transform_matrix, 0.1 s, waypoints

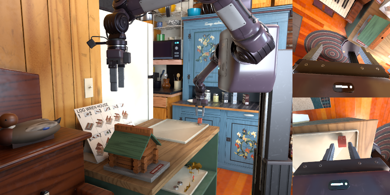R 123 -756 94, 0 0 -100, -90 43 0, 40. L 553 305 422, 0 0 -100, 0 -100 0, 110. Base. Camera 384 1102 499, 9 -99 -14, -100 -9 -1
right matrix: -0.434 -0.901 0.001 0.123 -0.901 0.434 0.001 -0.756 -0.002 -0.001 -1.000 0.094; gripper: 0.040
left matrix: 1.000 0.000 -0.001 0.553 0.000 -1.000 0.002 0.305 -0.001 -0.002 -1.000 0.422; gripper: 0.110
base: 0.000 0.000 0.000

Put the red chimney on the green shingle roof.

right matrix: -0.435 -0.900 0.002 0.122 -0.900 0.435 -0.003 -0.755 0.002 -0.003 -1.000 0.090
left matrix: 1.000 0.000 0.000 0.553 0.000 -1.000 0.000 0.306 0.000 0.000 -1.000 0.422
